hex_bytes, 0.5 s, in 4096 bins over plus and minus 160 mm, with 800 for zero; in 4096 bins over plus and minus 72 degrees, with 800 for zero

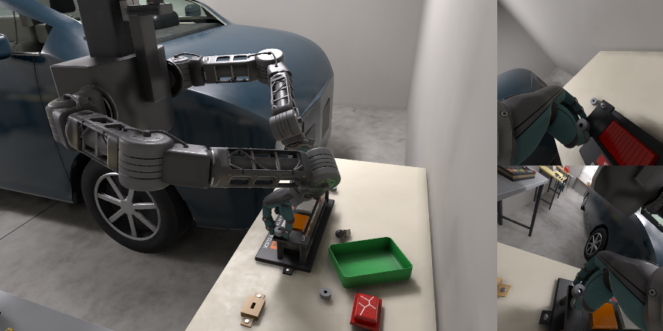R 45 557 732, 1 100 0, -74 1 67, 21, tips 15 27 125, 24 62 126, 7 63 126, -10 40 66. L 157 553 1011, 0 100 0, -62 0 -79, 22, tips 15 -27 124, 24 -64 126, 7 -65 125, -10 -41 66. Base. Camera 1517, -3 45 89, 100 6 0

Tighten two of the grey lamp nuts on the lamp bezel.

8037F480780E7FDCECF708108957D07F17B97ED7F27B37E38008017B97FC7F880C805801CF0F497FF78D7EB7F180E7F17FE84A7F68008007D8800800800
